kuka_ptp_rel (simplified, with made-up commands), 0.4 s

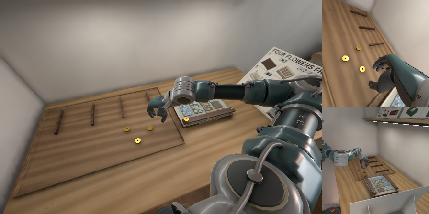R joints 70 91 -78 133 65 -52 35, 418 -272 99, -2 0 -100, 97 25 -1, 39, tips 14 20 124, 24 74 125, 6 73 125, -10 40 66, -22 39 59. Torso joints 635. Base. Head -38 46. Camera 114 -54 557, 55 -42 -72, -61 -79 0

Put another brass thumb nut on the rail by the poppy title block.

PTP_REL {A1 -1.86, A2 -7.24, A3 -4.03, A4 -6.79, A5 5.75, A6 7.17, A7 -18.54}
GRIP(38.5)
SET_torso({t1 1.1})
